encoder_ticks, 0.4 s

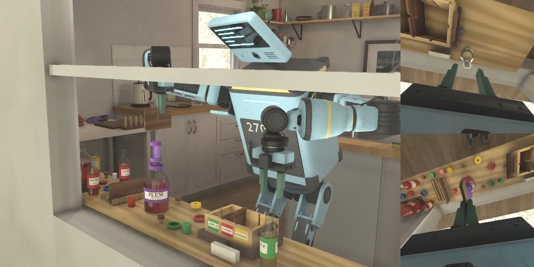R joints 130 57 -80 113 110 -109 63, 414 -282 405, 0 0 -100, 6 100 0, 4. L joints 114 55 -92 103 -89 89 -133, 495 299 230, 0 0 -100, 1 100 0, 44. Torso joints 445. Base. Camera 1442 955 599, -70 -69 -18, -71 71 0
3525,2700,1142,3332,3296,809,2770,4,3346,2673,998,3221,1032,3062,539,44,445,0,0,2048

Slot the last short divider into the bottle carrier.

3517,2552,1114,3352,3300,891,2917,0,3349,2674,1000,3224,1032,3064,541,44,443,0,0,2048
